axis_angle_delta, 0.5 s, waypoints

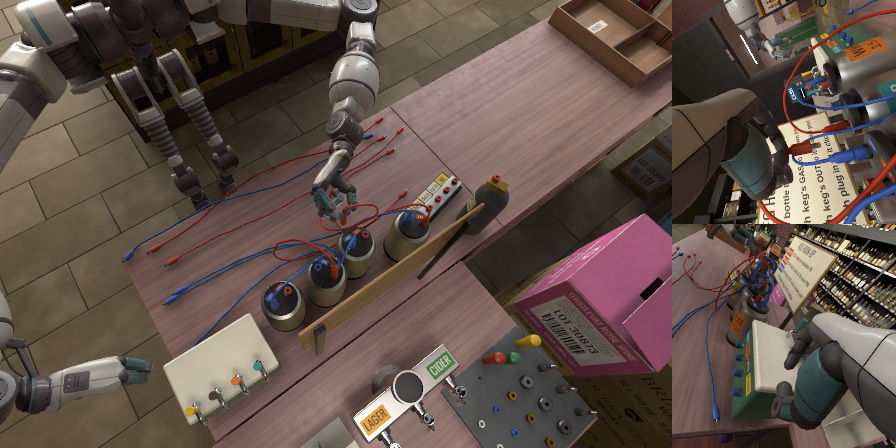R 909 -415 263, 10 22 -97, 40 88 24, 10, tips 24 36 133, 26 80 135, 8 54 93. L 878 177 319, 99 -12 -12, 9 97 -22, 0, tips 24 -48 133, 28 -64 136, 9 -56 78. Base. Camera 1171 -105 1184, -31 27 -91, 58 82 4

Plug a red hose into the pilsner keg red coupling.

right gripper: 1.1; thumb: 0.0 0.0 0.0; index: 0.0 0.1 0.0; middle: 0.0 0.0 0.0
left position: 2.6 3.5 -1.4; rotation: 0.96 -0.29 -0.04 1.3; gripper: 0.0; thumb: 0.1 -0.9 -0.4; index: 0.2 1.0 -0.6; middle: 0.0 0.0 -0.1
base: 0.0 0.0 0.0
